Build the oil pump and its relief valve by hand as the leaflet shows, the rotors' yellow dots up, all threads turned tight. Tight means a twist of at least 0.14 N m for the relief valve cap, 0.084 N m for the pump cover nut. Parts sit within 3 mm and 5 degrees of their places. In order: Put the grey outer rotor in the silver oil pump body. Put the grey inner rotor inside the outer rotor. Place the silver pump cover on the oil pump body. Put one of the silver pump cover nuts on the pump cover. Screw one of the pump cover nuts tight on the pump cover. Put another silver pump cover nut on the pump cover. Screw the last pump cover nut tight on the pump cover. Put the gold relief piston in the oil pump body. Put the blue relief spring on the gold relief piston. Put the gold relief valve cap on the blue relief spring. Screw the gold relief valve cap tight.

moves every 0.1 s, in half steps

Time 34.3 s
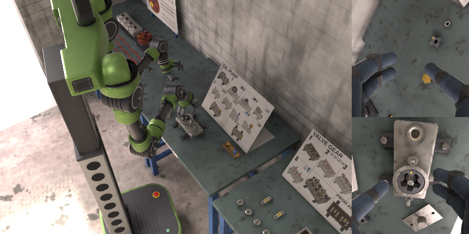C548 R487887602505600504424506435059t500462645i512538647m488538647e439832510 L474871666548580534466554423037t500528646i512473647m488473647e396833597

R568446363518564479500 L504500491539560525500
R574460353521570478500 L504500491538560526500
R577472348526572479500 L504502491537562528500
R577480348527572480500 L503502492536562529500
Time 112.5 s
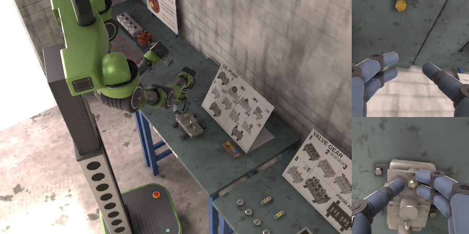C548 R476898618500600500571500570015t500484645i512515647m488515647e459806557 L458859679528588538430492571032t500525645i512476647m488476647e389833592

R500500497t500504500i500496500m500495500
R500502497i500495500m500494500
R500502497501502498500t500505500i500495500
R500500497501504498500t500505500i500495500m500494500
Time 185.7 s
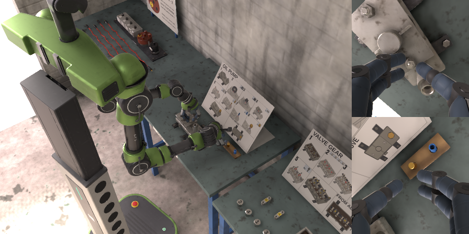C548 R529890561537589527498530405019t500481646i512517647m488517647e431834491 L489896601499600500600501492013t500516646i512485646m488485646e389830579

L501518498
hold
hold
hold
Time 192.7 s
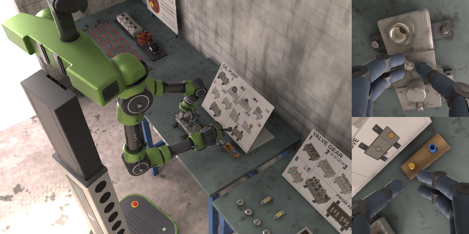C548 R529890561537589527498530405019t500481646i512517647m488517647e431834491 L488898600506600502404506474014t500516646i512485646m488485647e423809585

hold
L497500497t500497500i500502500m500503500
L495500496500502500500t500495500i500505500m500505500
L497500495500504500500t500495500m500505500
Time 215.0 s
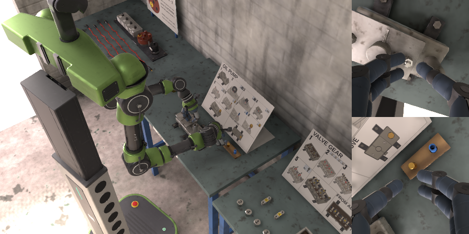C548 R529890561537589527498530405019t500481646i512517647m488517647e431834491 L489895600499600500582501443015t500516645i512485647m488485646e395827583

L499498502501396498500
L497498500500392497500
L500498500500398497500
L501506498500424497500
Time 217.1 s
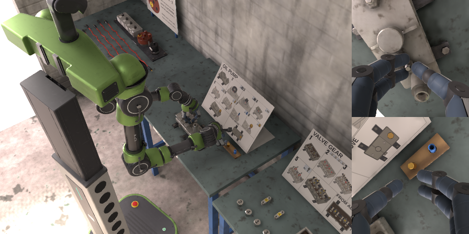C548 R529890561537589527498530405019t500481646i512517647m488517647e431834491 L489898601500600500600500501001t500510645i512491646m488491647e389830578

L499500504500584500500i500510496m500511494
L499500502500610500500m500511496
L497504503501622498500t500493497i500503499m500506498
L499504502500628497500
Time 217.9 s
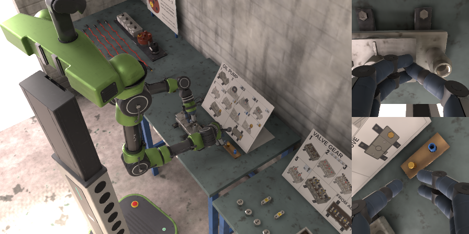C548 R529890561537589527498530405019t500481646i512517647m488517647e432834491 L489898599501600501538501407000t500503642i512495644m488497645e402823586

L503504503497562500500
hold
L505504504
hold
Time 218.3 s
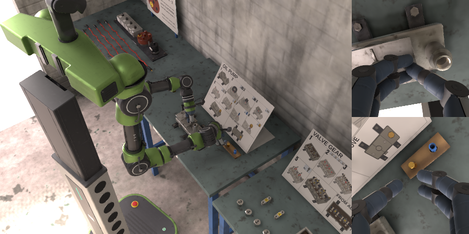C548 R529890561537589527498530405019t500481646i512517647m488517647e432834491 L488898599501600500524500403000t500503642i512495644m488498645e405821588

hold
L502496504500510503500t500493497m500504498
L499486502500502503500t500497499i500502499m500500499
L499482502500470503500t500506502i500495501m500493501
L500480503500434503500t500512503i500491502m500488502
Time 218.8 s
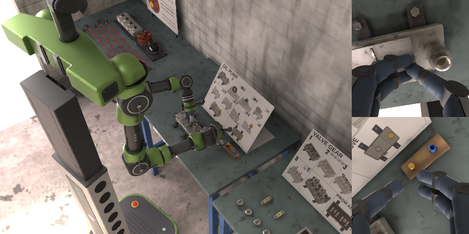C548 R529890561537589527498530405019t500481646i512517647m488517647e432834491 L488898599501600500526500403000t500503642i512495644m488497645e404822587

L499480504502404501500t500513503i500490502m500487502
L498480506500394500500t500510502i500488503m500487502
L499490502498418499500t500504500i500495501m500490501
L498498499498452499500t500501500m500498500
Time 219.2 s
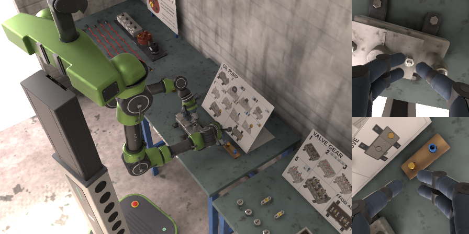C548 R529890561537589527498530405019t500481646i512517647m488517647e431834491 L488895600500600500572500430015t500516645i512484647m488483647e395827583

Li500501500m500501500
hold
Lm500502500
hold
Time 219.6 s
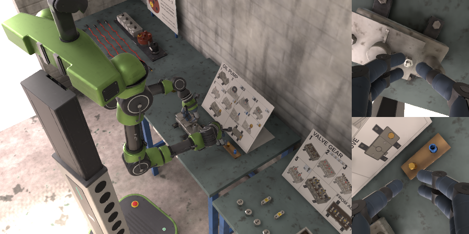C548 R529891561537589527498530405019t500481646i512517647m488517647e431834491 L489895600500600500577500437014t500516645i512485647m488484647e394827583

L496494499
R499498504 L494478500
R502498510 L492458503501498498500
L483434514504496495500
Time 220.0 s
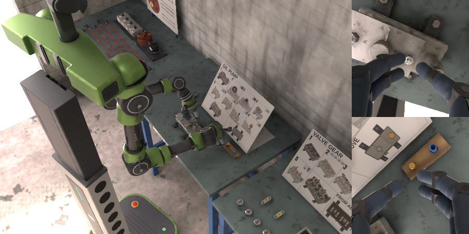C548 R529890561537589527498530405019t500481646i512517647m488517647e432834491 L489893600500600500577500437014t500516645i512485647m488485647e393828582

L469418527505492491500
L448410548510486485500
L426416568513480479500
L406432585516474475500
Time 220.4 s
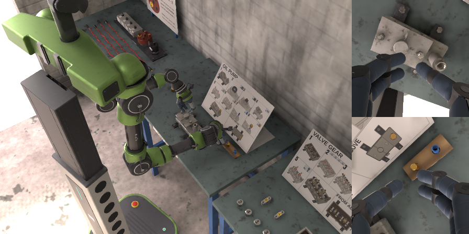C548 R530890562537589527498530405019t500481646i512517647m488517647e432834491 L483880606507600505581497442014t500516645i512485647m488485647e384831581

L393452598518470470500
L386474605519468466500
L387492608517466465500
L389512605516466463500
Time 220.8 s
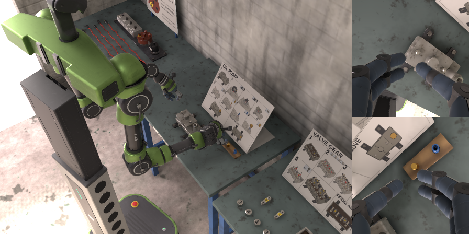C548 R530890562537589527498530405019t500481646i512517647m488517647e432834492 L467874622523596516588487455014t500516645i512485647m488485647e366834575

L394530599514466465500
L410546584512472471500
L429552565510476477500
L455540540
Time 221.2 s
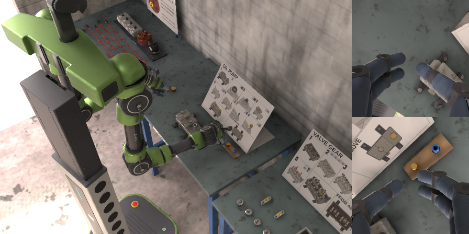C548 R530890562537589527498530405019t500481646i512517647m488517647e433834492 L452880637535590526591473468014t500516645i512485647m488485647e356834566

L475524520
L491510508503496497500
hold
hold
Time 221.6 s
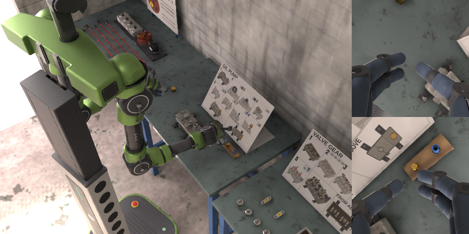C548 R530890562537589527498530405019t500481646i512517647m488517647e433834492 L450883640537588529591471471014t500516645i512485647m488485647e355834565

hold
R506508505492500512500
R514520512483500523500
R527532521473500538500 L498498499
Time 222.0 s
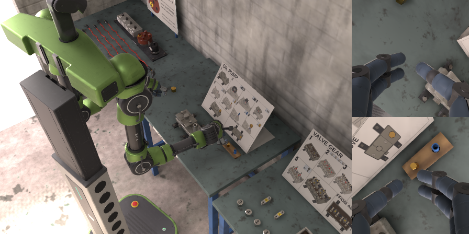C548 R530892563533591525497527404019t500481646i512517647m488517647e436834493 L449883639537588529591471471014t500516645i512485647m488485647e355834565

R533540523465500547500
R536546523464500548500
R531552519466502542500
R522554514476502532500
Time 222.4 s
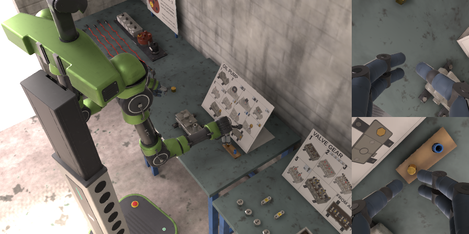C548 R535899566509599507493508401019t500481646i512517647m488517647e454833503 L450883640537588529591471471014t500516645i512485647m488485647e355834565

R511554509485500521500
R505548504
R500538500496500505500
R498524499
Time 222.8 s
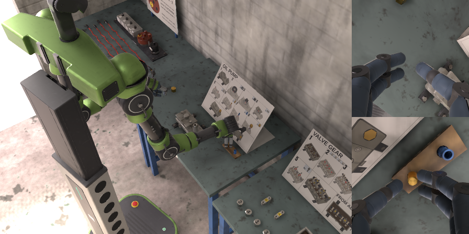C548 R537907567500600500492500400019t500481646i512517647m488517647e462831508 L450883639537588529591471471014t500516645i512485647m488485647e355834564

hold
R498506499
hold
hold
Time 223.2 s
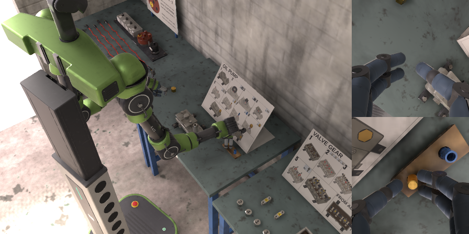C548 R537909567500600500492500400019t500481646i512517647m488517647e463831508 L450883640537588529591471471014t500516645i512485647m488485647e355834565

hold
Rt500505500i500496500m500495500
R500498500500502500500i500495500m500494500
R500498500500500500500t500505500i500495500
Rt500505500i500495500m500494500
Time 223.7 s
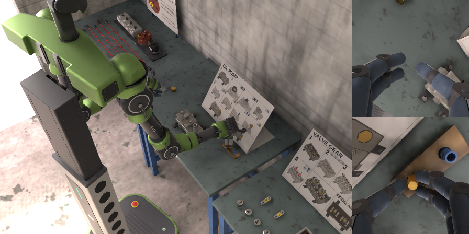C548 R537909567500600500491500400010t500486646i512513647m488513647e463831508 L450883640537588529591471471014t500516645i512485647m488485647e355834565

Rt500505500i500495500m500494500
Rt500505500i500495500m500494500
Rt500502499i500499499m500498499
Rt500505497i500497498m500497498
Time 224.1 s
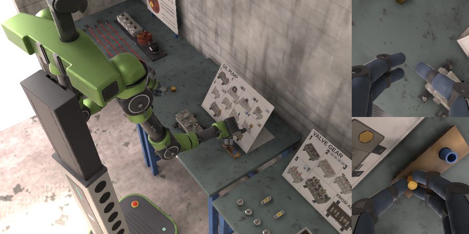C548 R537909567500600500492500400004t500489646i512511647m488509648e463831508 L450883640537588529591471471014t500516645i512485647m488485647e355834565

Rt500508496i500494497m500495497
Rt500509496i500493497m500494497
Ri500492497m500494497
R498496499t500507497
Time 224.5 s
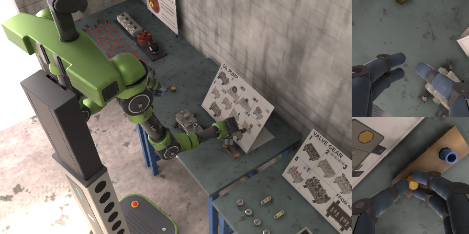C548 R537909567500600500492500400002t500490645i512511646m488508646e463831508 L450883640537588529591471471014t500516645i512485647m488485647e355834565

R498482499
R496464499501500498500m500495498
R490440502505500494500
R478420507512502486500
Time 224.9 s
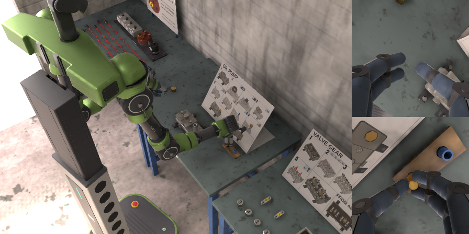C548 R537905567501600501492501400002t500490645i512511646m488508646e461832507 L450883640537588529591471471014t500516645i512485647m488485647e355834565

R455406519521504476500
R429404531527504471500
R402414547532502472500
R381428559529498478500
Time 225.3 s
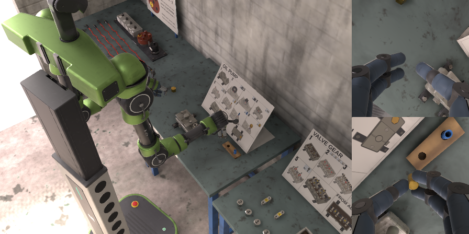C548 R528891572514598513491514401002t500490645i512511646m488508646e447834500 L450883639537588529591471471014t500516645i512485647m488485647e355834564

R369446567520496488500
R365464572509494502500
R368480574493494515500
R375494572479494524500
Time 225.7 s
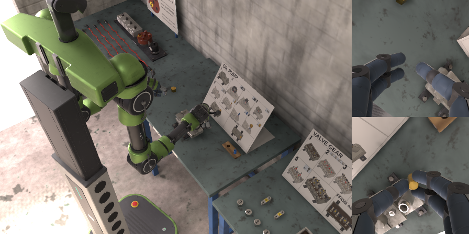C548 R511885582518596520494522403002t500490645i512511646m488508646e438834493 L449883639537588529591471471014t500516645i512485647m488485647e355834565

R396504564470498529500
R420508547465502528500
R450506528472502521500
R473504514
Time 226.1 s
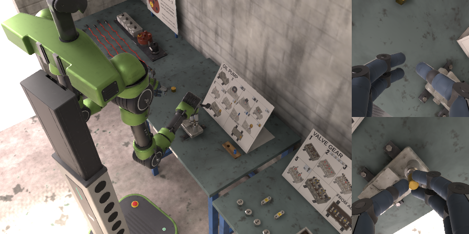C548 R494885592502600503492503400002t500490645i512511646m488508646e444834500 L450883640537588529591471471014t500516645i512485647m488485647e355834565

R489500504
hold
hold
hold
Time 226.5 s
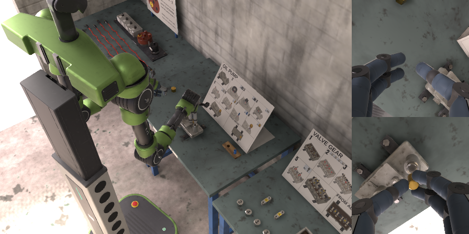C548 R493886592500600500492500400002t500490645i512511646m488508646e445834502 L449883640537588529591471471014t500516645i512485647m488485647e355834565

R503504497
R507510495
R510516495
R507522495i500491496m500496499
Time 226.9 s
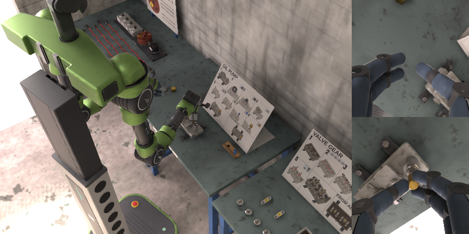C548 R493887592500600500492500400002t500490645i512511646m488508646e445834502 L449883640537588529591471471014t500516645i512485647m488485647e355834565

R504524495
R503526497
R500522497
R498520499
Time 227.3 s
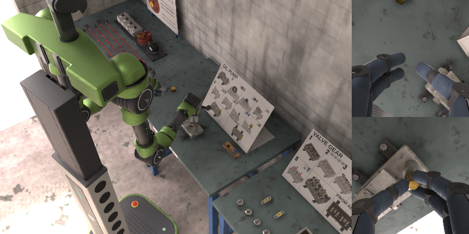C548 R494891591500600500492500400002t500490645i512510646m488508646e445834502 L449883640537588529591471471014t500516645i512485647m488485647e355834565

R498512499
hold
hold
hold
